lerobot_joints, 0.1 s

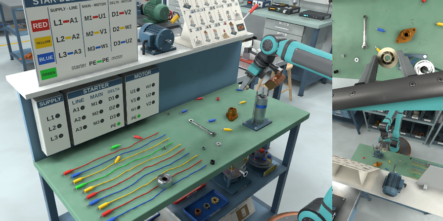R joints 0 -21 108 8 70 161, 526 27 226, 40 13 -91, 30 -95 0, 42. Base. Camera -304 1097 811, 70 -53 -48, -60 -80 2
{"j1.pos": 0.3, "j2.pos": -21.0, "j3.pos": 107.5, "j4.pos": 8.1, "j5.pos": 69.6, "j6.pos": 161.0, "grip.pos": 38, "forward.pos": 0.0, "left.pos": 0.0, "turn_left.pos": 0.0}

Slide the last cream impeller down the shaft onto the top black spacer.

{"j1.pos": 8.6, "j2.pos": -21.8, "j3.pos": 105.5, "j4.pos": 9.1, "j5.pos": 73.3, "j6.pos": 157.6, "grip.pos": 33, "forward.pos": 0.0, "left.pos": 0.0, "turn_left.pos": 0.0}
